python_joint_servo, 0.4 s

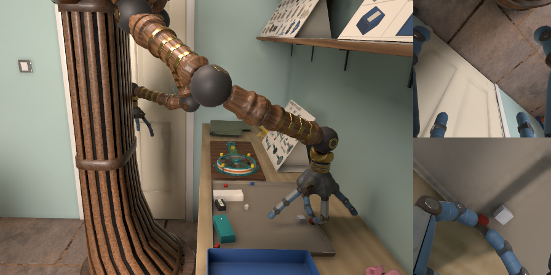R joints 56 68 -109 72 73 -66 -73, 702 -442 24, 0 0 -100, -11 99 0, 25, tips 0 -22 163, 146 0 157, 0 22 163, -146 0 158. L joints 15 27 131 118 -20 -100 -63, -117 518 1, 0 0 -100, 0 -100 0, 195, tips 0 110 179, 110 0 179, 0 -110 179, -110 0 179. Torso joints 508. Base. Camera 337 -1375 611, 0 95 -31, 100 1 2
right.servo_j([0.975, 1.182, -1.898, 1.264, 1.269, -1.160, -1.266])
right.gripper.move(0.025)
right.move_thumb(0.000, -0.022, 0.163)
right.move_index(0.146, 0.000, 0.157)
right.move_middle(0.000, 0.022, 0.163)
right.move_ring(-0.146, 0.000, 0.158)
left.servo_j([0.270, 0.465, 2.284, 2.062, -0.351, -1.739, -1.101])
left.gripper.move(0.195)
left.move_thumb(0.000, 0.110, 0.179)
left.move_index(0.110, 0.000, 0.179)
left.move_middle(0.000, -0.110, 0.179)
left.move_ring(-0.110, 0.000, 0.179)
torso.move(0.508)
base.move(0.000, 0.000, 0.000)

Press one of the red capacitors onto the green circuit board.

right.servo_j([0.970, 1.167, -1.901, 1.245, 1.259, -1.149, -1.268])
right.move_thumb(0.000, -0.023, 0.163)
right.move_index(0.146, 0.000, 0.158)
right.move_middle(0.000, 0.023, 0.163)
right.move_ring(-0.146, 0.000, 0.157)
